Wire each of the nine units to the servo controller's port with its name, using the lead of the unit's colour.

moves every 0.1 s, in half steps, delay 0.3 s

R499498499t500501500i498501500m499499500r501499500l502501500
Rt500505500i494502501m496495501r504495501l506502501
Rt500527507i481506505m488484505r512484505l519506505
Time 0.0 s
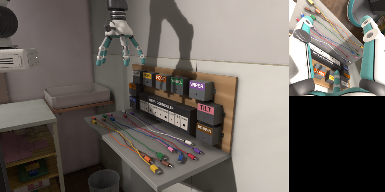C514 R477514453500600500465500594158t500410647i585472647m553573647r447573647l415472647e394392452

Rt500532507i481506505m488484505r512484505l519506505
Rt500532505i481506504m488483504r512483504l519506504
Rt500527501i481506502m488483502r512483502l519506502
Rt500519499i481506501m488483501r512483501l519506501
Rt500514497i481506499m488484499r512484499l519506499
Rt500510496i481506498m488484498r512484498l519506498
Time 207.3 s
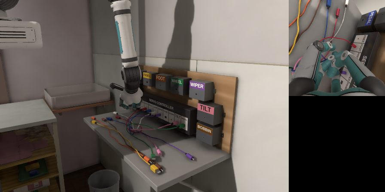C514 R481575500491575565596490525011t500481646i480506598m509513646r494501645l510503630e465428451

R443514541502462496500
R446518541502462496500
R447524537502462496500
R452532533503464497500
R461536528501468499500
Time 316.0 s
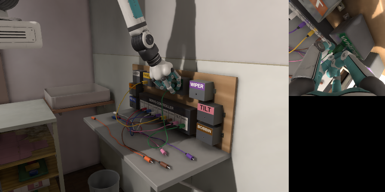C514 R530547474550581530552500414025t500477647i480506598m517515648r490512649l509503629e456405443

Rm497500501r499500498
Rm502500501r501501498
Rm504500501r503500497
Rm506499501r505497496
Rm507498500r507494495
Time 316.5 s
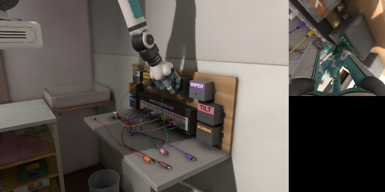C514 R531547474550581530552500414018t500480645i480506598m507513646r489512648l509503629e456405443

R497498500m507497499r507492495
R497488494m505496499r506490496
R495474486
R484462479500494500500m495501500r497499502
R468456477501486499500r494502503
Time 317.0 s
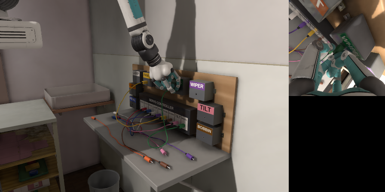C514 R530547474550581530552500414020t500480645i480506598m513513647r493513646l509503629e456405443

R463470483501482499500t500500501r495504503
R476490492r499502501
R493500498
hold
hold
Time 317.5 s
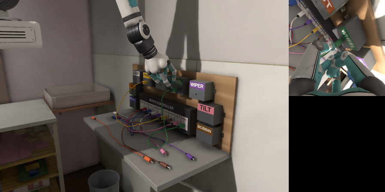C514 R524539470548580536560500420018t500480646i480506598m510513647r491511647l509503629e451397438

hold
R476494495501488499500
R452494492503476497500
R434496493503470497500
R427502494503466497500
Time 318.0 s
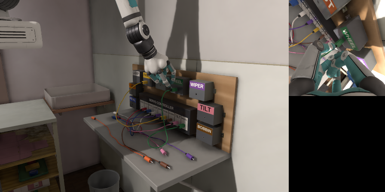C514 R523539470547580537563500422018t500480647i480506598m510513647r491511647l510503629e451397437

R425506498504464496500
R425510501504462496500
R425514504504462499500
R427516509504462499500
R430520515503464497500
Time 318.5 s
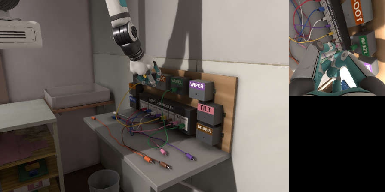C514 R506540470537578551582499442018t500480647i480506598m510513647r491511647l510503629e450395433

R432524524503464497500
R435526530503464497500
R440530533503462497500
R446532539503462497500
R449534542503464497500
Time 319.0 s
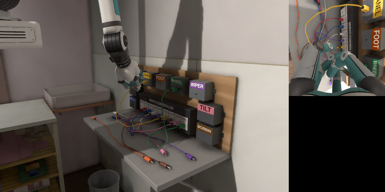C514 R486545475519575563596498473018t500480647i480506598m510513647r491511647l510503629e453398432

R451534545506464497500
R457536548506462497500
R461538549503462497500
R462538551503464497500
R467540552503464497500
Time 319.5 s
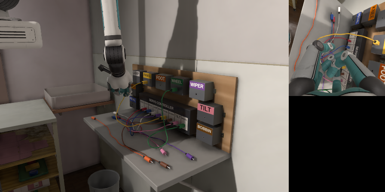C514 R472554487498573568600496508018t500480647i480506598m510513647r491511647l509503629e458407439

R472544553503464497500
R479548551504464496500
R485550552504464496500
R493550552503464497500
R501552551503464497500
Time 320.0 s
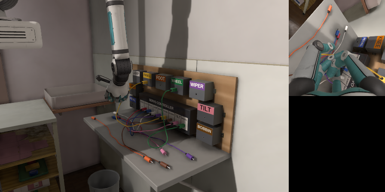C514 R463568503474571565589492544018t500480647i480506598m510513647r491511647l509503629e461423454

R511554547504464496500
R518554543504464496500
R525550537502468496500
R526542531502474496500
R523532522503484497500
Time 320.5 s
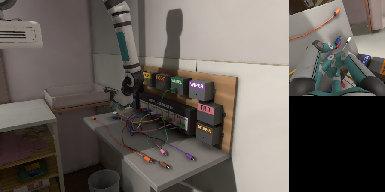C514 R463583517455570555569488572018t500480647i480506598m510513647r491511647l510503629e462442465

R519524515501492499500
R514516509
R510510505
hold
R501500499
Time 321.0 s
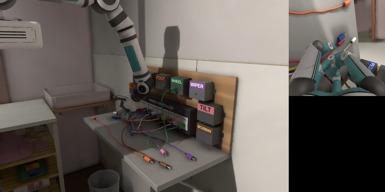C514 R469591523449571549557486581018t500480647i480506598m510513647r492511647l509503629e461456468

hold
hold
R491500511500502503500
R483500523500504503500
R479504533499506501500
R477506537497508503500
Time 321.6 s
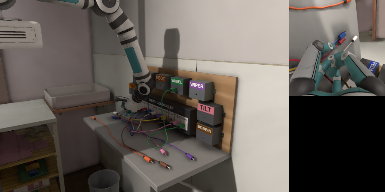C514 R469592524449570549558486580017t500480646i480506598m510513647r492511647l509503629e461458468

R477508534
R482510527499504501500
R486514518500504500500
R491516508
R492516497
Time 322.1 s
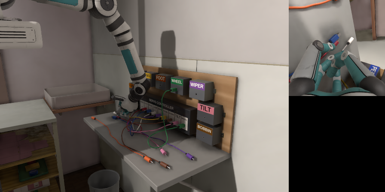C514 R465594533450570550562489578017t500480646i480506598m510513647r492511647l509503629e458459473

R492514491
R492512491
R493510493t500499500
Rt500496501
Rt500495501
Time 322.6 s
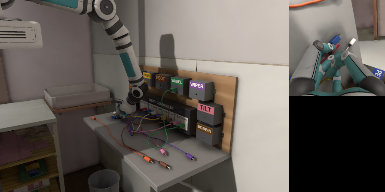C514 R463598534451570551563489577015t500484645i480506598m510513647r492511647l510503629e457463474

R499500499t500498499
R500502497t500500498r499501499
Rt500503498r498502500
Rt500505497r497502500
R499498499t500502501r495503502
